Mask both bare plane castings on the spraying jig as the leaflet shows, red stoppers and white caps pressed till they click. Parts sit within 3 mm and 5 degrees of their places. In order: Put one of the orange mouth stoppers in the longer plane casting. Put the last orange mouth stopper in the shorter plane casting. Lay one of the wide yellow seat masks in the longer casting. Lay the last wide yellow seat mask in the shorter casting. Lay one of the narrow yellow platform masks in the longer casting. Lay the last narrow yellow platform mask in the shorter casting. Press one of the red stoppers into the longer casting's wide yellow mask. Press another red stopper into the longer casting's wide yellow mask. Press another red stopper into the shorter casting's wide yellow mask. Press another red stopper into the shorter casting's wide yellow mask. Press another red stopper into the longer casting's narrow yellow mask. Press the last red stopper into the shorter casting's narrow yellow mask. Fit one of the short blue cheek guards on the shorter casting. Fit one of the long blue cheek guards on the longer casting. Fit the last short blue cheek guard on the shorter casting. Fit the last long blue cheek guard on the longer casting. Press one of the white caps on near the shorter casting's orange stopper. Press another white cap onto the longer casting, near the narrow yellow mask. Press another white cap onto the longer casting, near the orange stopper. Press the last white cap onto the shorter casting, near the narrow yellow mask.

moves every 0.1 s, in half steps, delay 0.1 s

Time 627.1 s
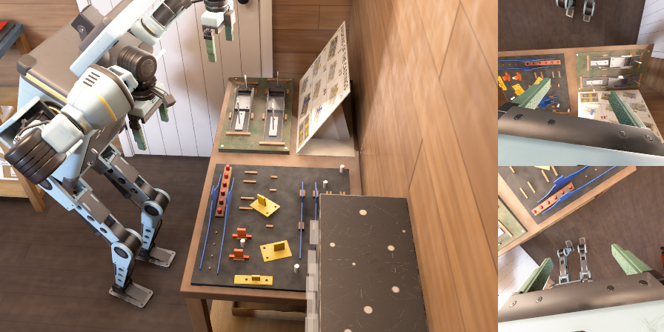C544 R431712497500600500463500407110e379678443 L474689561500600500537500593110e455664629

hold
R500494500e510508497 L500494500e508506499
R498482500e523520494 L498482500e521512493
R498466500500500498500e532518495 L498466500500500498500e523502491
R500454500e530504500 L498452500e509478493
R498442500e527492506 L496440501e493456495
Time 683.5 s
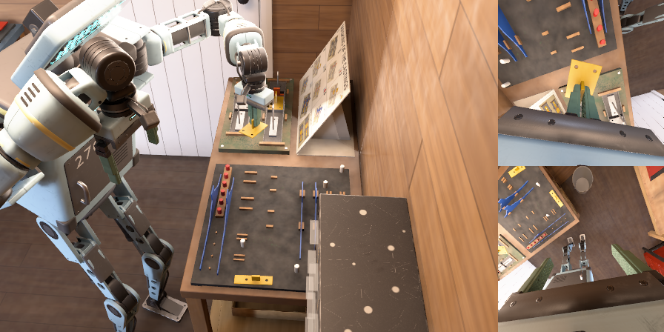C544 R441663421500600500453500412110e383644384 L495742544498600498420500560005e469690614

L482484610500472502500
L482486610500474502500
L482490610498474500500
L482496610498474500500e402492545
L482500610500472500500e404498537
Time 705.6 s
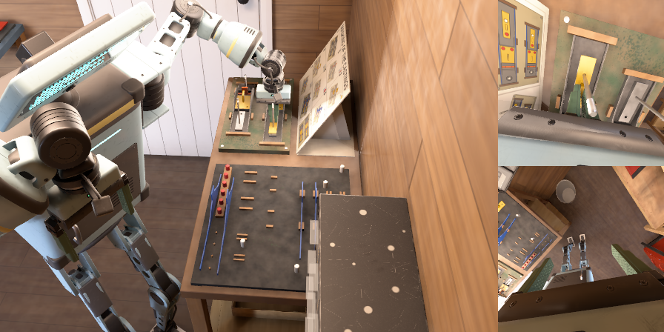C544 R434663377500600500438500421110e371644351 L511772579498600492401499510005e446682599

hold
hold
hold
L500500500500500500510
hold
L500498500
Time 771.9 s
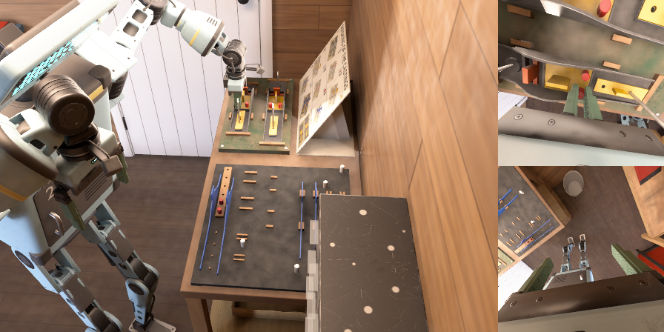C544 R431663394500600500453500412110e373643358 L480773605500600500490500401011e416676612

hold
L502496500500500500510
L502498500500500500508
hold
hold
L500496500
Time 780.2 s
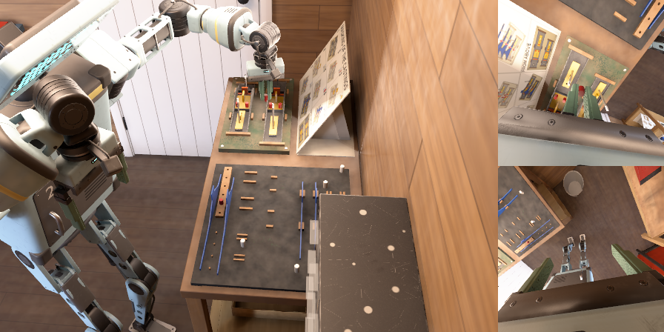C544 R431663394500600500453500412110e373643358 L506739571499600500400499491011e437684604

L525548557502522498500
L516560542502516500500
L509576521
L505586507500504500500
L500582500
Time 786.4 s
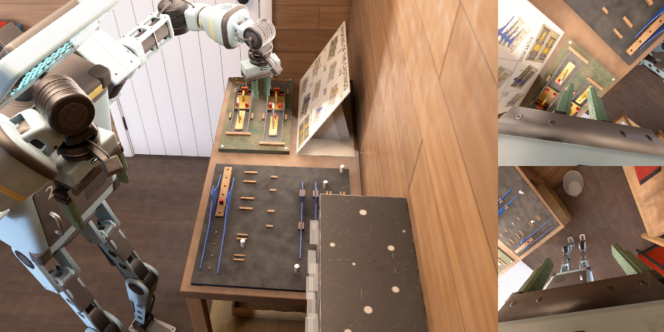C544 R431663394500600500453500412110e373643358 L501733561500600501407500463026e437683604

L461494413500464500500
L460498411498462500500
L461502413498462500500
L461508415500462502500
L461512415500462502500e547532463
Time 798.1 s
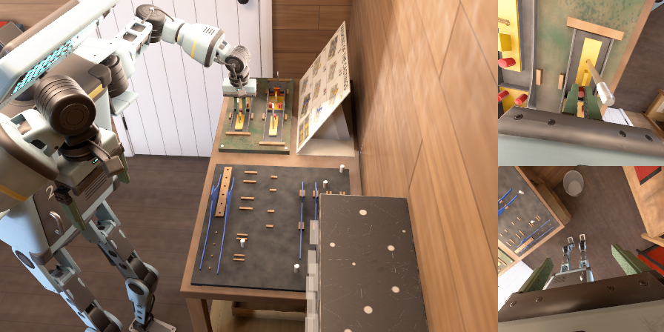C544 R431663394500600500453500412110e373643358 L483773594499600499401499511011e413693613

hold
hold
L502498500
L502496500
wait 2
L502496500500500500510
L502498500500500500508
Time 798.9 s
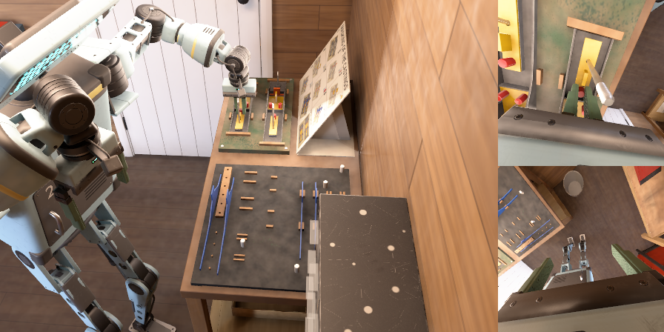C544 R431663394500600500453500412110e372643358 L483773594499600499401499511011e413693613

hold
L498502500
L498498500
L498494500
L500486500
L500476500
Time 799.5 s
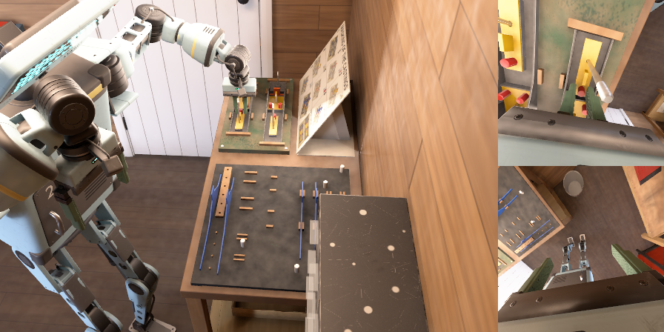C544 R431663394500600500453500412110e372643358 L483772594499600499401499511019e413693613

L500452498
L501428496e486500502
L506416487e492502501
L511416476e506500499
L517420463
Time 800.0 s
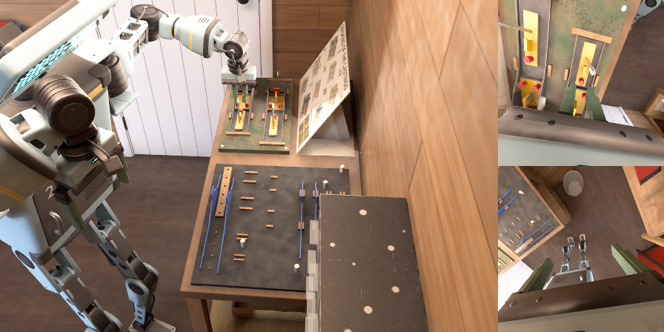C544 R431663394500600500453500412110e373643358 L483758593500600500401500510019e410693614

L523426450500500500497
L527440439
L530452431
L535464422
L538474415
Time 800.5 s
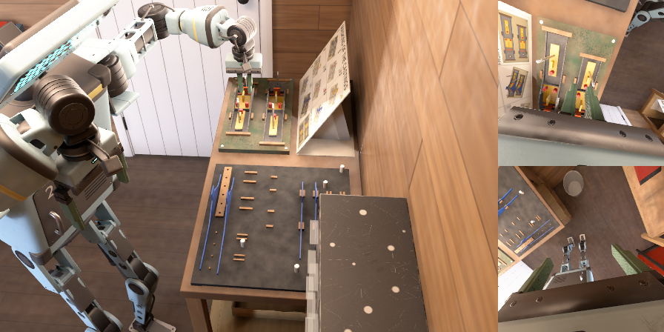C544 R431663394500600500453500412110e373643358 L490739579500600500401500511016e420690611

L541484407
L544490400
L547500398
L545506398
L545512396e580486441
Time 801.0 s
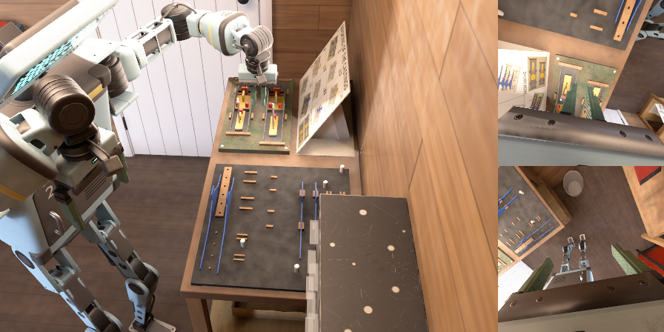C544 R431663394500600500453500412110e373643358 L501736554499600500401499510016e441687602

L545514398
L545514398
L543520398
L545520398
L545522398
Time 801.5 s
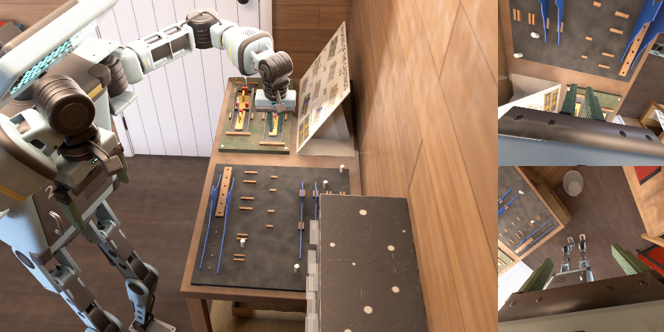C544 R431663394500600500453500412110e372643358 L513740526499600500401499510016e462684583

L544526400e553498409
L542530403
L542532405
L538538415
L530540433
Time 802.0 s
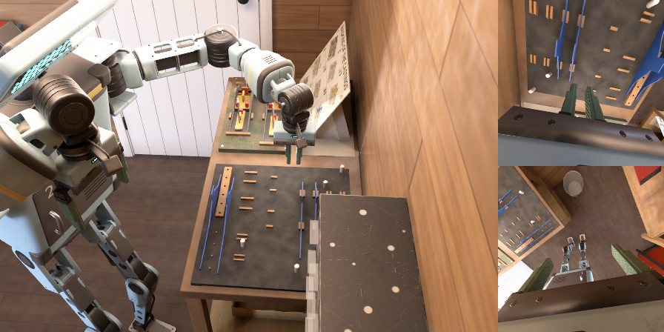C544 R431663394500600500453500412110e372643358 L524747499499600500401499510016e476685558

L521540454
L513532476
L505524491
L502512500
hold
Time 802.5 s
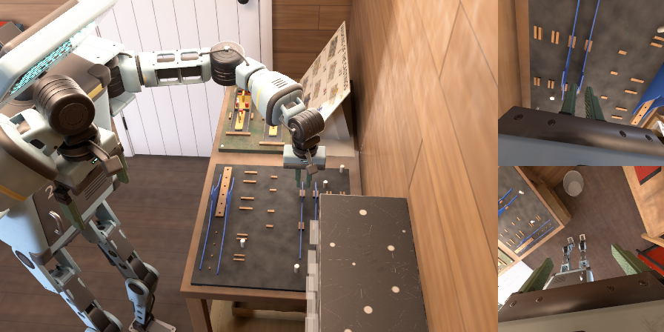C544 R431663394500600500453500412110e372643358 L529756487499600500401499511016e479690545

hold
L500500500
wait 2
L500512500
L498526500502500500500
L498540500
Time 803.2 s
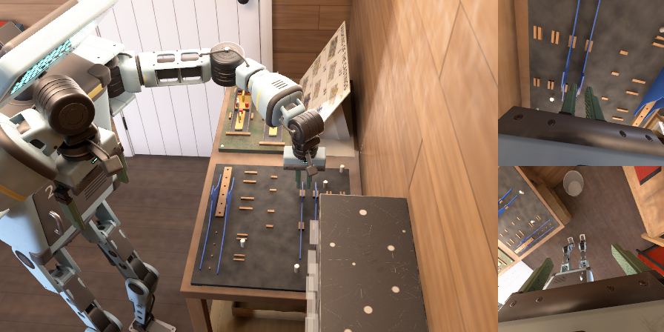C544 R431663394500600500453500412110e372643358 L529758487500600500401500511016e479690545

L500544498
L500536498
L500524500
hold
hold
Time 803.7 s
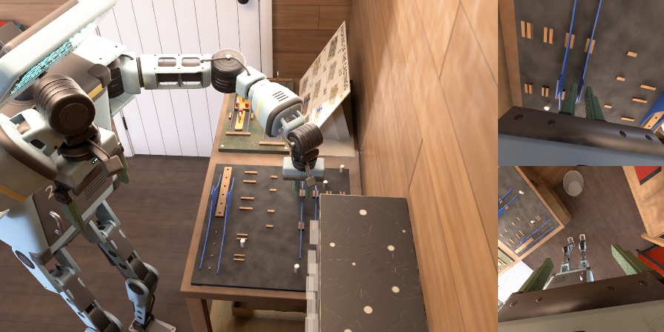C544 R431663394500600500453500412110e372643358 L529767487500600500401500511016e479695543

L500500500500500500484
hold
hold
hold
hold
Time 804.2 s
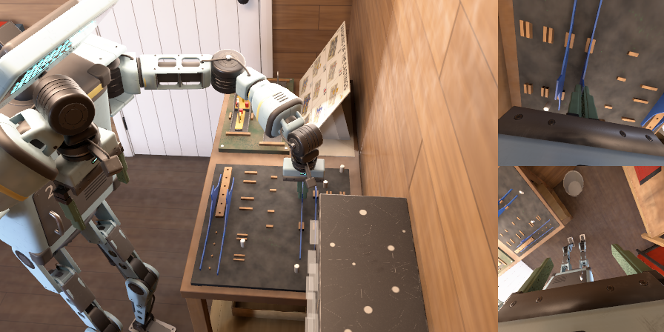C544 R431663394500600500453500412110e372643358 L529768487500600500401500511002e479695543

hold
L500488500
L500472500
L499450504
L496436511
L493432523
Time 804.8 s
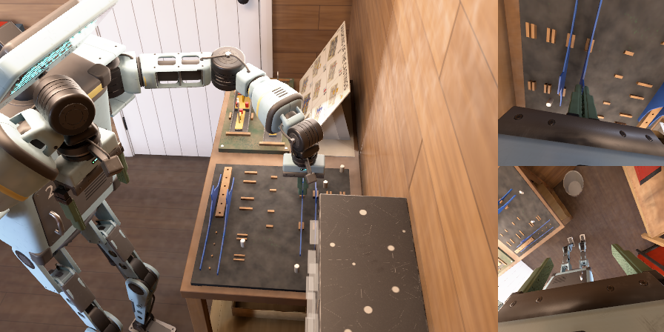C544 R431663394500600500453500412110e372643358 L529762488500600500401500511002e479692544

L489434536
L486436553
L482440567e480468568
L478446580
L475454589
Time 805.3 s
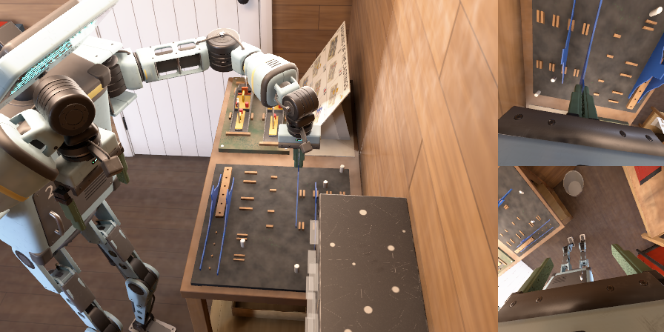C544 R431663394500600500453500412110e372643358 L526744499500600500401500511002e476684558

L474462595498500500500
L472470599
L472474599
L472478599
L473484601500500502500
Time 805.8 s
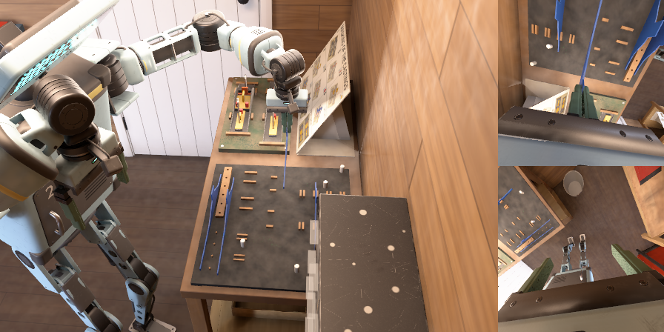C544 R431663394500600500453500412110e373643358 L519734525501600499401501511002e465682580

L473488603498500502500
L471490603
L471492603
L471494603500500500500
L473496603
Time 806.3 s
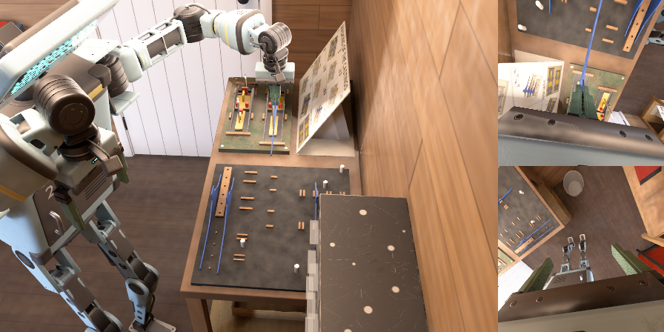C544 R431663394500600500453500412110e373643358 L511730553500600498401500511002e448685597

L471500603
L471502601498500500500
L471504603
L471510603e451514524
L473516601e454518519
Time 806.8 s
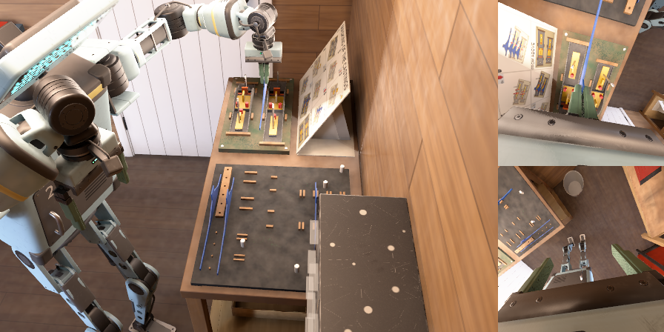C544 R431663394500600500453500412110e373643358 L504730581500600497401500511002e432688607

L474520599e458516516
L475528593
L476536584500500500500
L478548572500500502500
L486550557
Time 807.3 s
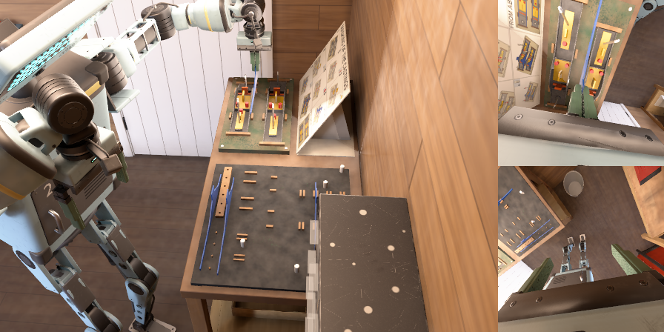C544 R431663394500600500453500412110e372642358 L497737607499600497401500511002e421691611

L492562540
L494570525
L496566511e500510500
L499556504
L500540500
